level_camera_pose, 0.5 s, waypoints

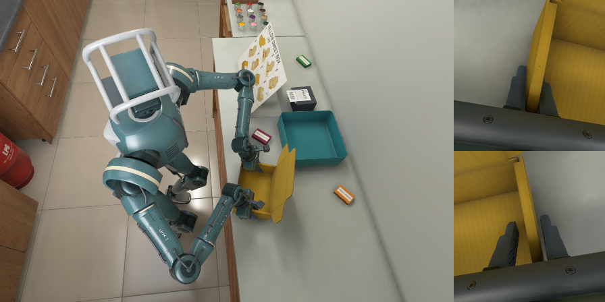R 183 1109 333, 52 85 -11, -18 -2 -98, 30. L 219 1118 545, 52 85 -9, -18 0 -98, 10. Base. Camera 1142, 5 87 49, 100 -6 0
R546777333552585489482498402030 L555780386552585491482500402010 B500500500

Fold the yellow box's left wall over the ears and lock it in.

L555784386553584490482500402008
